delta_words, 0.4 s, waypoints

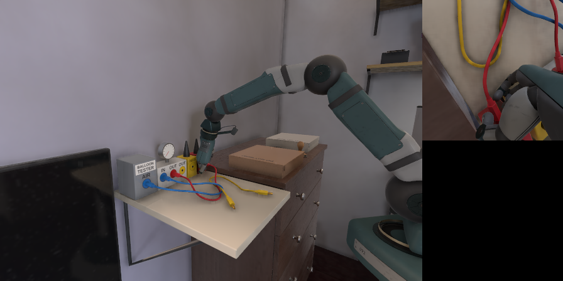R -19 265 839, 1 70 71, -42 65 -64, 14, tips 18 27 107, 17 67 107, 7 44 67. Base. Camera 298, 0 19 98, 100 0 0

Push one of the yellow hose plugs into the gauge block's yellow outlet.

R right 31 up 35 near 46 cw 3 tipleft 2 close 1t500500500i500500500m500499507 B500500500
